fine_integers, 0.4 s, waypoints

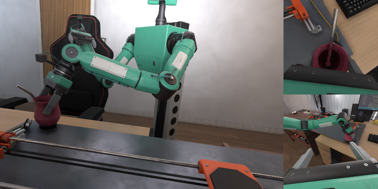R 556 -57 1083, 16 91 -38, 99 -14 10, 110. L 806 249 851, 51 4 -86, 12 -99 2, 83. Camera 894 878 1061, -62 -75 -24, -78 62 9
55621,-5747,108317,-15855,-14818,-11665,11000,80589,24921,85112,-30106,-1907,-8298,8318

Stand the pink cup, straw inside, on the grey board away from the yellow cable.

55591,-5755,108335,-15847,-14820,-11679,11000,80520,24909,84525,-30103,-1909,-8291,7836
